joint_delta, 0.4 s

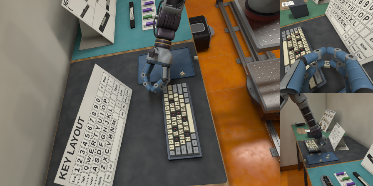R joints -24 35 119 -59 -35 118, 811 366 77, 37 70 -62, 89 -46 0, 0, tips 18 -6 146, 18 7 146, -18 15 147, -18 -12 147. Torso joints 405. Base. Camera 736 840 731, 16 -57 -81, -98 3 -21

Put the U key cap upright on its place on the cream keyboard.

R472532432294452593500t500502499i500498499m500495498r500505499
